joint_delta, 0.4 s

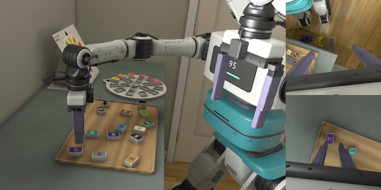R joints 91 4 -84 39 -94 96 51, 614 -91 67, -2 0 -100, -29 -96 1, 37. L joints 141 52 -99 113 -49 106 -115, 319 222 285, 0 0 -100, 0 100 0, 128. Torso joints 268. Base. Camera 760 633 551, -40 -82 -41, -91 40 8

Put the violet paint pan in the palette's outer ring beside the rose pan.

R501435496381493482450500 B500500500
